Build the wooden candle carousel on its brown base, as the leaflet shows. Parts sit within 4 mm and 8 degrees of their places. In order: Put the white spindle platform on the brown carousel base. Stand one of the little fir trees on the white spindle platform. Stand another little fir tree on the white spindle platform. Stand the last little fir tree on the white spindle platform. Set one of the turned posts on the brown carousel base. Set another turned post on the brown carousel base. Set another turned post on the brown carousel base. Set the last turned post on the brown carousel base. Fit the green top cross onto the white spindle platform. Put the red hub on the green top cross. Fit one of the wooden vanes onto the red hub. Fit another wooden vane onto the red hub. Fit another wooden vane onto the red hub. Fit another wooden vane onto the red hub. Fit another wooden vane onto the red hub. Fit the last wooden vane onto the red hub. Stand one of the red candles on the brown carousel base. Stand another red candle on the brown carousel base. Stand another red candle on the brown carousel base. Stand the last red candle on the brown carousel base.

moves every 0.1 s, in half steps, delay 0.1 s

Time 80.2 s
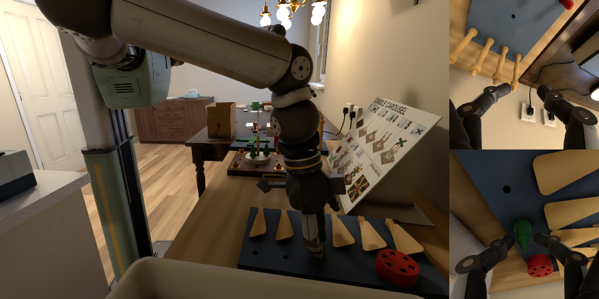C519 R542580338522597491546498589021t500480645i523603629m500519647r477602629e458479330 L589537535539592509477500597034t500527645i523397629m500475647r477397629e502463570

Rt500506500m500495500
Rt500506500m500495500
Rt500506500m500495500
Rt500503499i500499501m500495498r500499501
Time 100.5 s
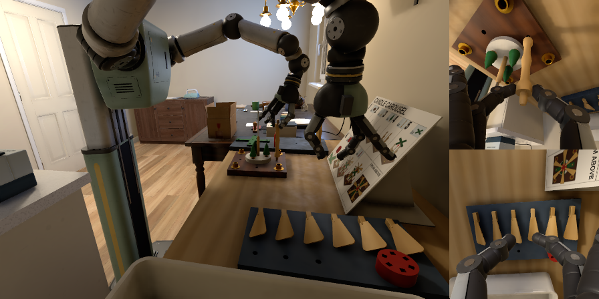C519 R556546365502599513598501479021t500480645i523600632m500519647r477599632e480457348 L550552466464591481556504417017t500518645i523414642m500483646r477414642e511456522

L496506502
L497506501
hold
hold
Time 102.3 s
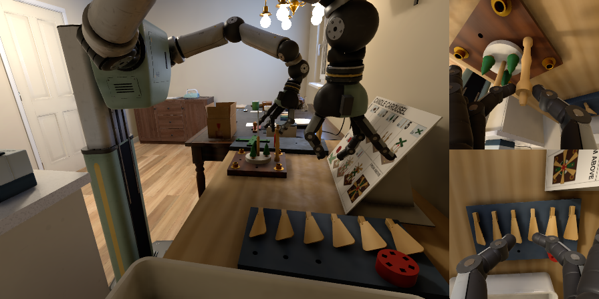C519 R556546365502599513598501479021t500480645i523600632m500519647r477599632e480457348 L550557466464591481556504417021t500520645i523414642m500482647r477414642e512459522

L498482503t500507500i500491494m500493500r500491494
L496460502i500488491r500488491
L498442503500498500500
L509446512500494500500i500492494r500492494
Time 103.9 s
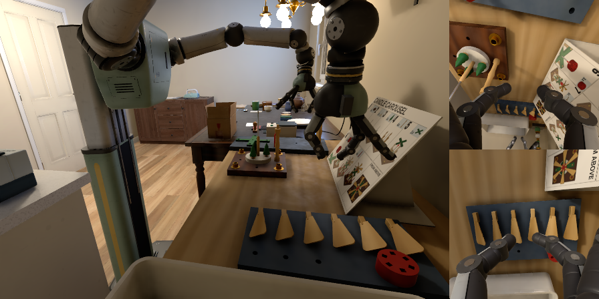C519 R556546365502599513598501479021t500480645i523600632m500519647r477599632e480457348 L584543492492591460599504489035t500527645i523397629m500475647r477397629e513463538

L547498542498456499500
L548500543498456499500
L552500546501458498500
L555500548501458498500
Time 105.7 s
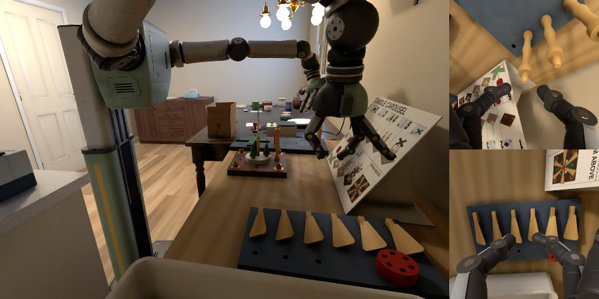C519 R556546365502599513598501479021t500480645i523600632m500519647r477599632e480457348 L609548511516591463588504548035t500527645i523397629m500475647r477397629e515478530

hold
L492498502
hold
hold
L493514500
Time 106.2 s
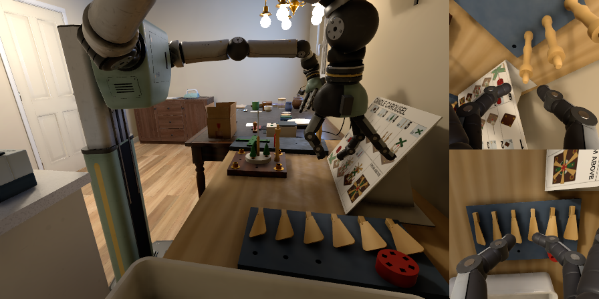C519 R556546365502599513598501479021t500480645i523600632m500519647r477599632e480457348 L609548511516591463588504548035t500527645i523397629m500475647r477397629e515477531

L493528500
L495532501
L495528501
L492524502501500498500
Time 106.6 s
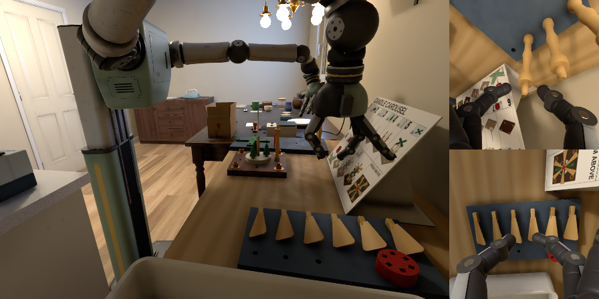C519 R556546365502599513598501479021t500480645i523600632m500519647r477599632e480457348 L609555511516592463588504548035t500527645i523397629m500475647r477397629e515481530

L492516502
L495506501
hold
hold
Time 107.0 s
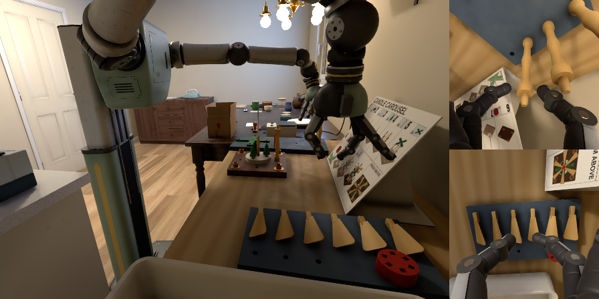C519 R556546365502599513598501479021t500480645i523600632m500519647r477599632e480457348 L609558511517592464588503547035t500527645i523397629m500475647r477397629e515483530

hold
Lt500496500m500504500
Lt500494500m500506500
hold
Lt500494500m500506500
Lt500494500m500506500
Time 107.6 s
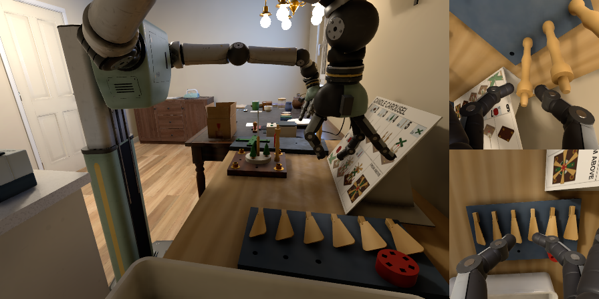C519 R556546365502599513598501479021t500480645i523600632m500519647r477599632e480457348 L609558511517592464588503548025t500522645i523397629m500480647r477397629e515483530

Lt500494500m500506500
Lt500497500m500503500
Lt500497499i500501501m500506498r500501501
Lt500495498i500506505m500510496r500506505
hold
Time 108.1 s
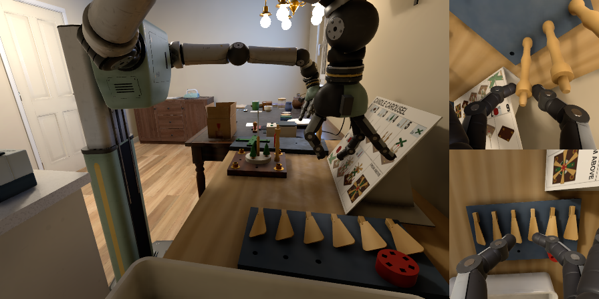C519 R556546365502599513598501479021t500480645i523600632m500519647r477599632e480457348 L609557511517592464588503548018t500519646i523398629m500483647r477398629e515483530

L492492502t500493497i500506505m500511496r500506505
L492482502i500506505r500506505
L493472503t500493498i500506505r500506505
L493466503i500507505r500507505
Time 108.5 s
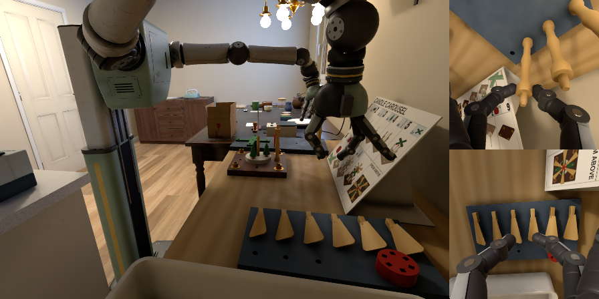C519 R556546365502599513598501479021t500480645i523600632m500519647r477599632e480457348 L609555511517592464588503548017t500518645i523405635m500484647r477405635e515481530

L490464494
L483466478i500502501r500502501
L474474454i500502501r500502501e500480493
L465484427500498500500i500503502r500503502
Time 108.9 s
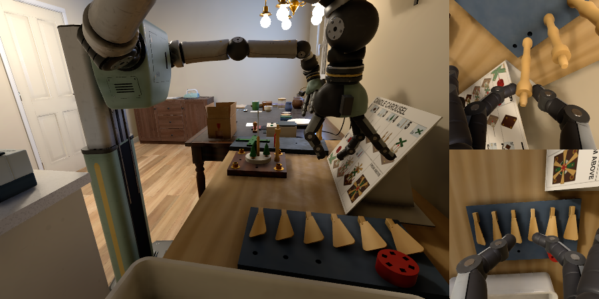C519 R556546365502599513598501479021t500480645i523600632m500519647r477599632e480457348 L608548507517592464588503548017t500518645i523411639m500484647r477411639e515475531

L458490407
L457492401
L455496405500498500500
L454498406
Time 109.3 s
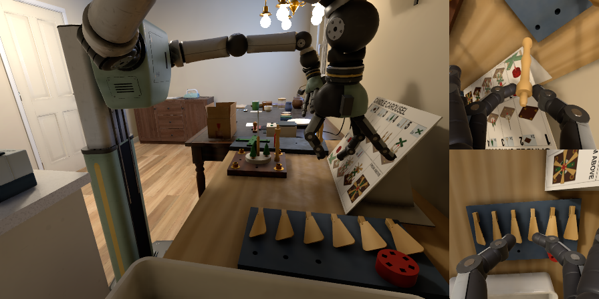C519 R556546365502599513598501479021t500480645i523600632m500519647r477599632e480457348 L601546489517592464588502548017t500518645i523413641m500484647r477413641e515473534

L449498406500498500500
L442498411499498502500
L432498419499498502500
L420500431498498499500
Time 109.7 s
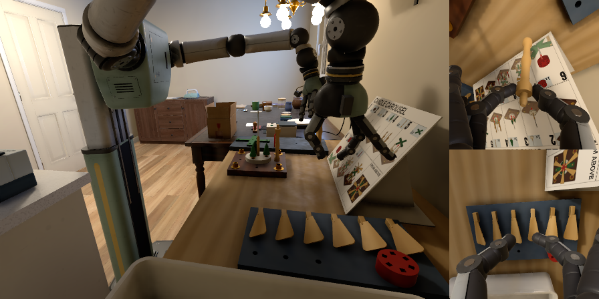C519 R556546365502599514598501479021t500480645i523600632m500519647r477599632e480457348 L589546466518592465586502550017t500518645i523414641m500484647r477414641e515474535

L412498444498498499500
L405496456500498500500e498506522
L399498469500498500500e497504524
L395500481499498502500e496506530
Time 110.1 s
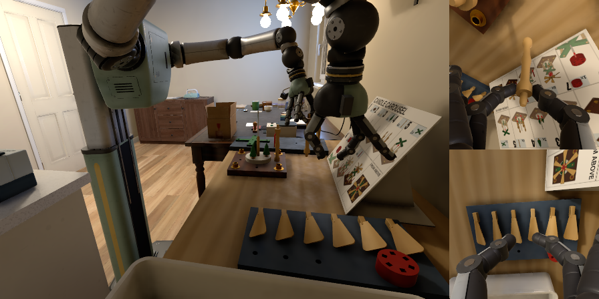C519 R556546366502599513598501479021t500480645i523600632m500519647r477599632e480456348 L570546454520592465585502552017t500518645i523414641m500484647r477414641e514476542

L393500491499498502500e495506527
L392498497
L391500499
L393502498500498500500
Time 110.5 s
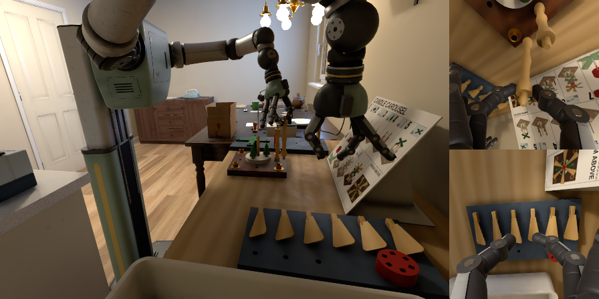C519 R556546365502599513598501479021t500480645i523600632m500519647r477599632e480457348 L547546452520591465585502553017t500518645i523414641m500484647r477414641e513477548

L404506500
L423510500e500500500
L448516501e499482497
L473522502e500490496
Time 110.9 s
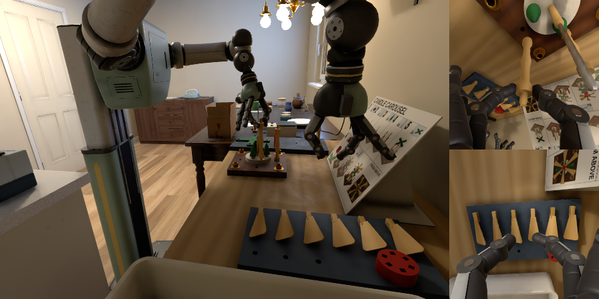C519 R556546365502599513598501479021t500480645i523600632m500519647r477599632e480457348 L528548452521591465584501554017t500518645i523414641m500484647r477414641e513476549

L490520501e501504494
hold
hold
L498496503500500500500
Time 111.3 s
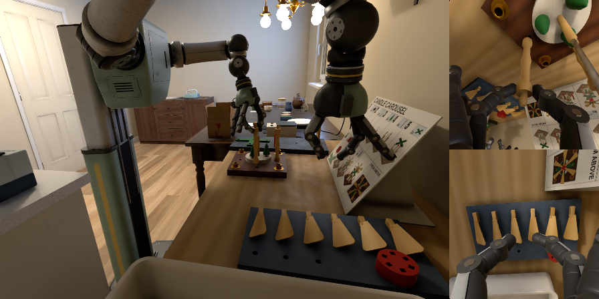C519 R556546365502599513598501479021t500480645i523600632m500519647r477599632e480456348 L526552452520592466584502554017t500518645i523414641m500484647r477414641e513476549

hold
L499498502
L503500502499500502500
L504502505
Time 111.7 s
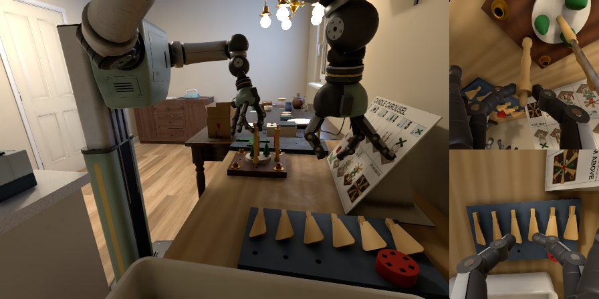C519 R556546365502599513598501479021t500480645i523600632m500519647r477599632e480456348 L526552452520592466584502554017t500518645i523414641m500484647r477414641e513476549

L502502504
L500502504
L498504503
L497506501
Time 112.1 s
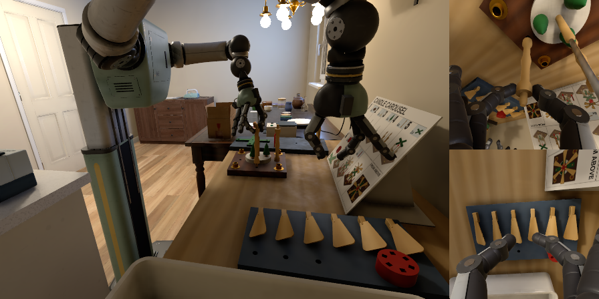C519 R556546365502599513598501479021t500480645i523600632m500519647r477599632e480456348 L527553452519592465584503554017t500518645i523414641m500484647r477414641e513477550

L499506502
L498504503
hold
hold
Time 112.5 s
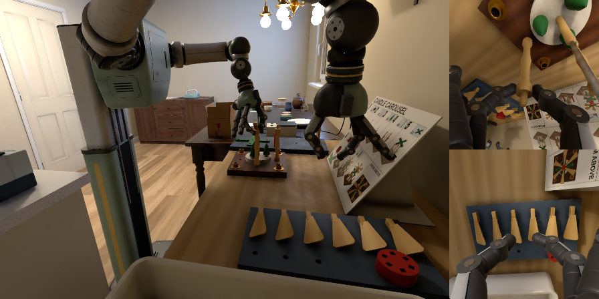C519 R556546365502599513598501479021t500480645i523600632m500519647r477599632e480456348 L527554452520592465584502554017t500518645i523414641m500484647r477414641e513478550

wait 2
L499498502
L502498501
L502498501
hold
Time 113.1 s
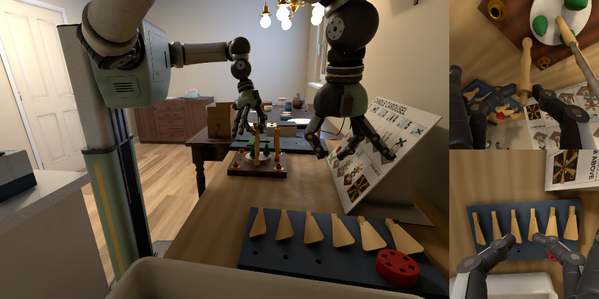C519 R556546365502599513598501479021t500480645i523600632m500519647r477599632e480456348 L528554452519592465584503554017t500518645i523414641m500484647r477414641e513478550

hold
L496510502
L496520502
L496516502
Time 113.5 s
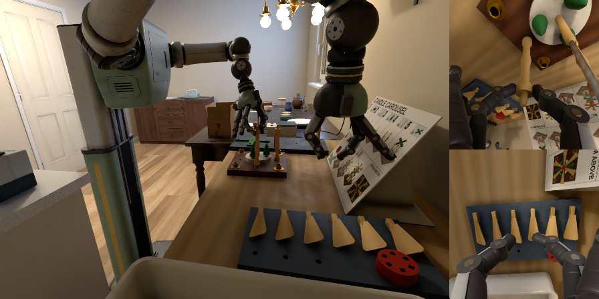C519 R556546365502599513598501479021t500480645i523600632m500519647r477599632e480456348 L527556452519592466584502554017t500518645i523414641m500484647r477414641e513480549

hold
hold
hold
Lt500497499m500505499
Lt500501500m500501500
